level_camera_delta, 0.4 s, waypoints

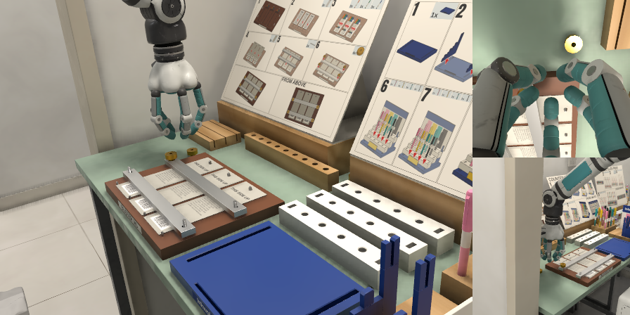R -148 313 918, 0 100 0, 89 0 -46, 30, tips 0 -23 147, 22 -7 147, 14 19 147, -13 19 146, -22 -7 146. Base. Camera 392, -3 39 92, 100 9 0

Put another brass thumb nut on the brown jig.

R510502528501396500500t500501499i500500499m500500500r500500500l500500500
